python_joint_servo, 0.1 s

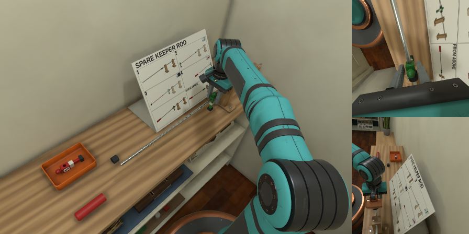R joints 42 -7 109 0 78 48, 451 -349 120, 0 1 -100, 100 0 0, 32. Base. Camera 100 322 799, 41 -52 -75, -71 -70 10
arm.servo_j([0.733, -0.115, 1.896, 0.006, 1.365, 0.836])
arm.gripper.move(0.032)
base.move(0.000, 0.000, 0.000)

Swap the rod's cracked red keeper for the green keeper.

arm.servo_j([0.732, -0.115, 1.895, 0.001, 1.363, 0.838])
arm.gripper.move(0.041)
